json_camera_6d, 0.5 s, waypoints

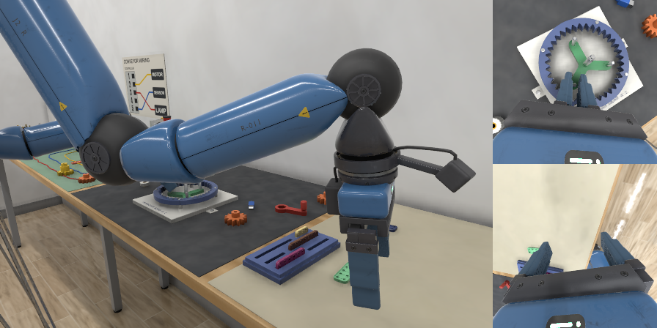R 154 129 444, 15 94 30, -43 33 -84, 94. L -210 58 1017, 59 77 25, 7 26 -96, 15. Base. Camera 360, -4 -96 -26
{"right": {"position": [0.154, 0.129, 0.444], "rotation": [0.893, 0.001, -0.450, -0.425, 0.331, -0.842], "gripper": 0.094}, "left": {"position": [-0.210, 0.058, 1.017], "rotation": [0.808, -0.581, -0.096, 0.069, 0.256, -0.964], "gripper": 0.015}, "base": [0.000, 0.000, 0.000]}

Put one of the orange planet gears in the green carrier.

{"right": {"position": [0.154, 0.129, 0.444], "rotation": [0.893, 0.001, -0.450, -0.425, 0.331, -0.842], "gripper": 0.094}, "left": {"position": [-0.215, 0.018, 1.009], "rotation": [0.808, -0.581, -0.097, 0.069, 0.257, -0.964], "gripper": 0.044}, "base": [0.000, 0.000, 0.000]}
